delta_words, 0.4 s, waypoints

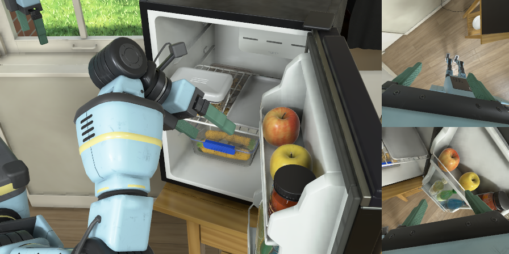R 14 466 574, 68 73 10, 64 -53 -55, 92. L -456 476 1037, 0 100 0, 66 0 -75, 110. Camera 1906, -3 62 78, 100 4 0

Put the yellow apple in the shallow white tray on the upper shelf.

R right 31 up 3 near 26 tipaway 25 cw 29 tipright 9 close 4 L right 0
